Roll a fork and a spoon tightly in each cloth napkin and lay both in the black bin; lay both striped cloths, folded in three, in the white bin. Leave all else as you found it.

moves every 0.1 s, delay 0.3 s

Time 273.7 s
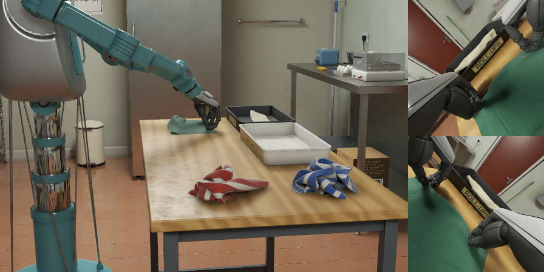C512 R511605786502600500597498525000t515543626i521551626m504552626e439526733 L507605831501600500400501502000t516455621i521444625m504447622e416539855

Rt503527489i498483492m500494495 Lm500504499
R500501499t504532486i497479490m500491495 Lt500482491
R499499499t504529488m501492496 Li494516493
R499498499500500501500t504514494i498493497m500501499 Lt500481491i494516493
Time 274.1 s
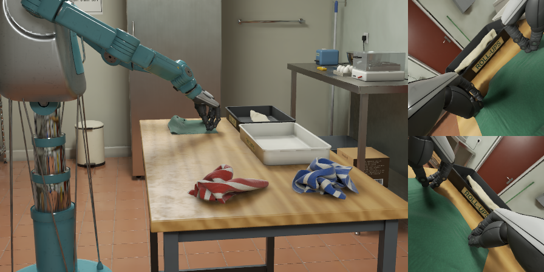C512 R511605786502600500597498525000t514545625i522551626m504550625e439526733 L507605831501600500400501502000t518455622i526445625m504448622e416539855

R500497499t502485501i500513501m499521502 Li495517493
R500497499t501470501i500531501m499531502 Li498518492
R499497499500500501500t502470501i500526500m500522500 Li499519492m500503499
R499497499t501476500i499516499m502513499
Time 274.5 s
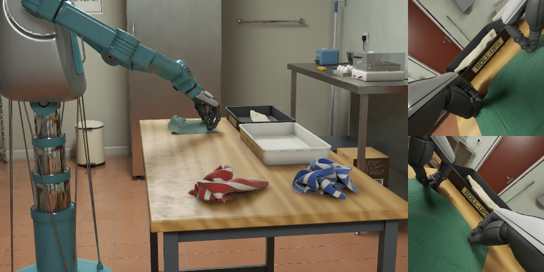C512 R510604785501600500597499525000t513546624i522553626m503556625e439526732 L507605831501600500400501502000t515455622i521444625m504449622e416539855

R499497500t500487499i499508499m501505499
R499497500499500501500t500493499 Lt501480491
R500497499
R500498499 Lm500504498
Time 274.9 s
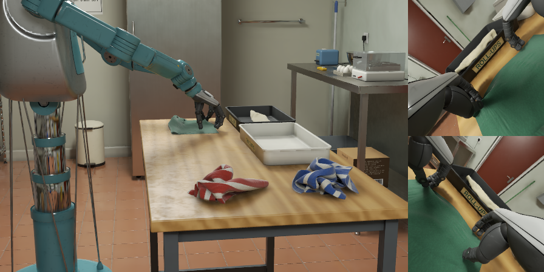C512 R510603785500600500597500525051t515514625i521579626m504581626e440525731 L507605831501600500400501502000t517455622i521445626m504449623e416539855

R499498499 Li498520491
Re503496498
R500499500500500501500
R501499500 Lt502480490
